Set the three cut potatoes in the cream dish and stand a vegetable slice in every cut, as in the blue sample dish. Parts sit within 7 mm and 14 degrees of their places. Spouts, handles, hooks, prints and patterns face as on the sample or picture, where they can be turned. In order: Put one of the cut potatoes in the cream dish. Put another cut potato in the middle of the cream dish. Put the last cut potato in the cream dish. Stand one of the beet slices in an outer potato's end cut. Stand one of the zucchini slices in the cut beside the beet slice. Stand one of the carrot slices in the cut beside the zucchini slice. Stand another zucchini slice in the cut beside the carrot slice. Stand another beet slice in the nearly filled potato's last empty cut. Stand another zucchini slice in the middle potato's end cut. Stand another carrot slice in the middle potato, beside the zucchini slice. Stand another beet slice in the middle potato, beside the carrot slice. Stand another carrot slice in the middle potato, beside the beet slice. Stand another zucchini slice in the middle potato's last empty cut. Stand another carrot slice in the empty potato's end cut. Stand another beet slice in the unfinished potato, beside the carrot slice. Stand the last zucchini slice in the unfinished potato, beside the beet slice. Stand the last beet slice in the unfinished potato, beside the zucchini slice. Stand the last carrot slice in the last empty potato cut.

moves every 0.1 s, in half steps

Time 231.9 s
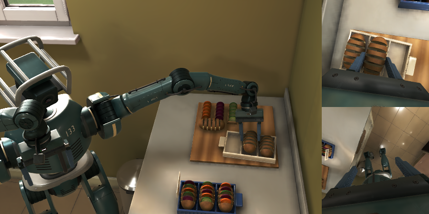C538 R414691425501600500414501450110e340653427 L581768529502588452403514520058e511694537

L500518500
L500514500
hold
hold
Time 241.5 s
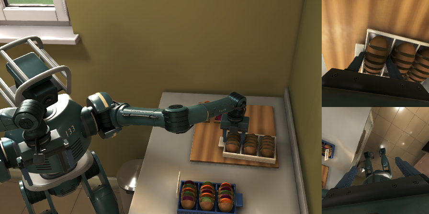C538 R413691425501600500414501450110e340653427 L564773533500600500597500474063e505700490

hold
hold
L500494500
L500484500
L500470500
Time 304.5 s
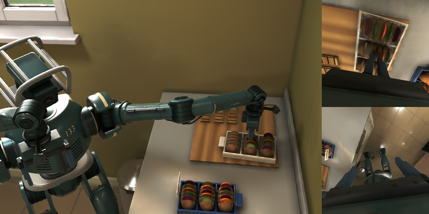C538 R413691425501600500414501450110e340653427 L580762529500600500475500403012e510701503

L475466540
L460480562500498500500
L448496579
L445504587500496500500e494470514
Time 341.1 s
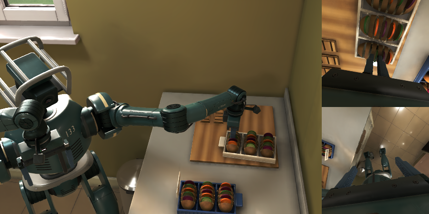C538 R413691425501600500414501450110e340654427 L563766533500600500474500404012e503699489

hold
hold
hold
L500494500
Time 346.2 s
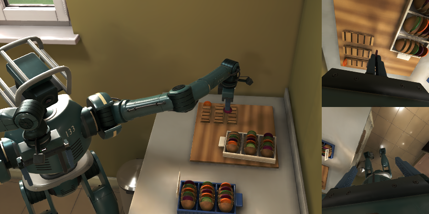C538 R413691425501600500414500450110e340653427 L562755564501600500477501403004e510695511

L511496400499504501500
L511494403499504501500
L510498408500504500500
L509506418
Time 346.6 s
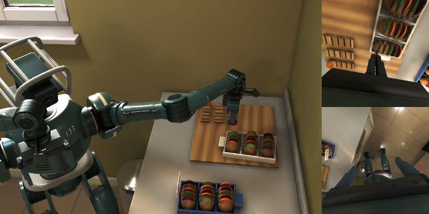C538 R413691425501600500414501450110e340653427 L564754543500600501475501403004e506694497

L506518445
L502524476
L500516494
L501506499
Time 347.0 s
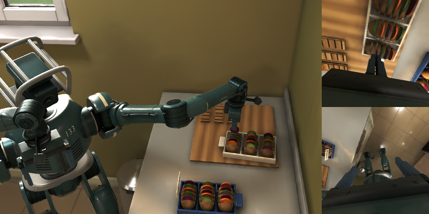C538 R414691425501600500414500450110e340653427 L564758537500600500475501403004e504696492

hold
hold
L499508501
L500516503
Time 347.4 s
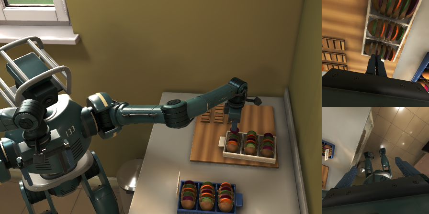C538 R413691425501600500414501450110e340654427 L564759537500600500475500403004e504696492

L500524503
L501530501
L500528500
L500520500
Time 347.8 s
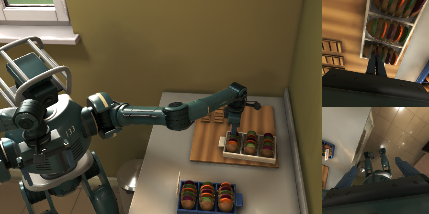C538 R413691425501600500414501450110e340654427 L565765537500600500475500403004e505699492

L500510500
hold
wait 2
L500500500500502500508
hold
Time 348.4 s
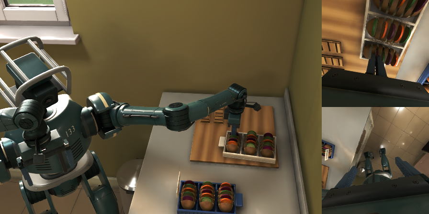C538 R413691425501600500414501450110e340654427 L565766537500600500474500403004e505700492

hold
hold
hold
hold
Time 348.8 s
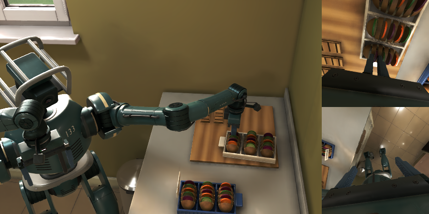C538 R413691425501600500414501450110e340654427 L565766538500600500474500403012e505700492

L500494500
L500484500
L495472510
L491466528500498500500
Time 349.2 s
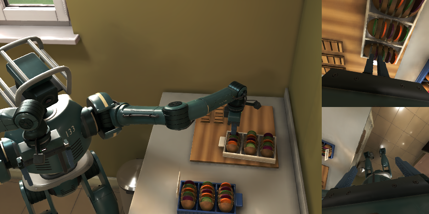C538 R413691425501600500414501450110e340654427 L564762538500600500474500404012e505698493

L482472555
L475488578500498500500
L470500591500496500500e518500543
L468504592
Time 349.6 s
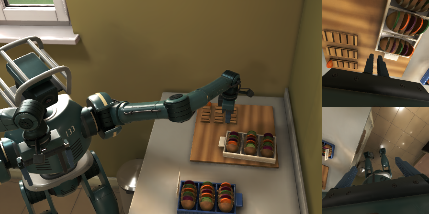C538 R413691425501600500414501450110e340653427 L559759554500600500476500403012e508696500

L468506592501496501500
L467508594
L470506594500496500500
L470506594
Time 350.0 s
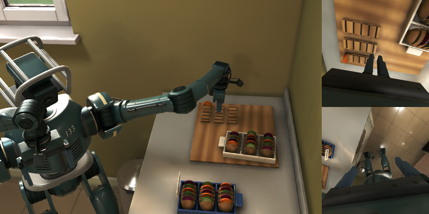C538 R413691425501600500414501450110e340653427 L553760572500600500478500402012e511696513

L468508592500496500500
L468508592500496500500
L470516588
L475528578500498500500
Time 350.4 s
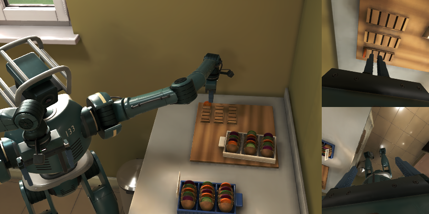C538 R413691425501600500414501450110e340653427 L547762593500600500481500402012e513698529

L482538557
L491540528
L497536508
L499528501
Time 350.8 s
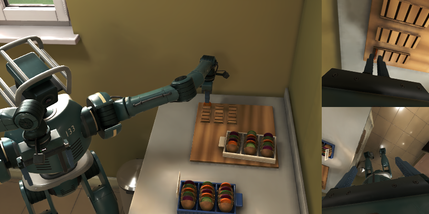C538 R413691425501600500414501450110e340653427 L543771603500600500482500402012e513702536

L500518500
L501508499
L501502499
hold
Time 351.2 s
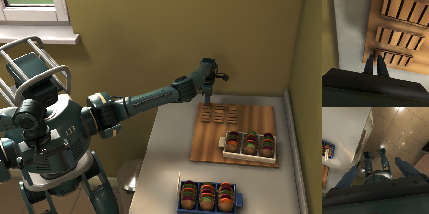C538 R413691425501600500414501450110e340653427 L543774603500600500482500402012e513702537

hold
L500500500500500500497
hold
L500500500500500500497
hold
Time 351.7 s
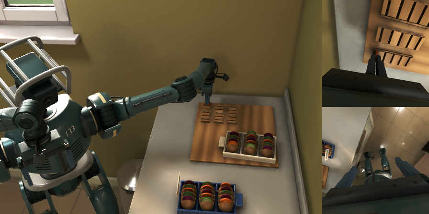C538 R413691425501600500414501450110e340653427 L543774603500600500482500402004e513702537

L500500500500500500497
hold
hold
L500500500500500500505
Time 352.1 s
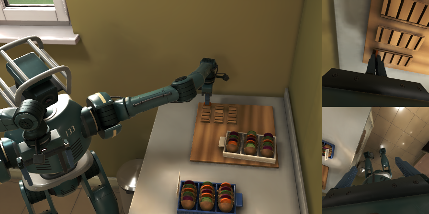C538 R413691425501600500414501450110e340653427 L543774603500600500482500402004e513702537

hold
hold
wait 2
L500494500
L500486500
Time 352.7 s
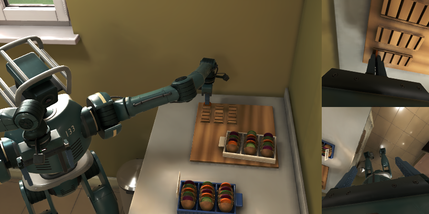C538 R413691425501600500414501450110e340653427 L543774603500600500482500402004e513702536

L501472499
L502456496
L506444480
L514438457
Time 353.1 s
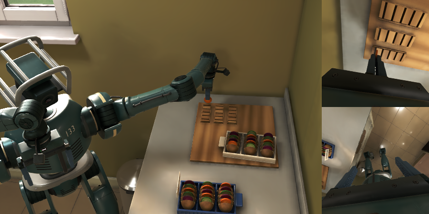C538 R413691425501600500414501450110e340653427 L544764601500600500482500402004e513699534

L525444433501502501500
L531464416501504501500
L536484406500504500500
L536492404500504500500e494498429
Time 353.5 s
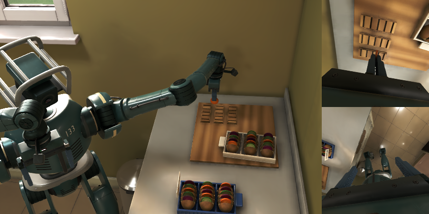C538 R413691425501600500414501450110e340653427 L549756586500600501480500402004e512695519

L536494404500504500500e492502433
L536496404499504499500e489502439
L536496404499504499500
L536494404
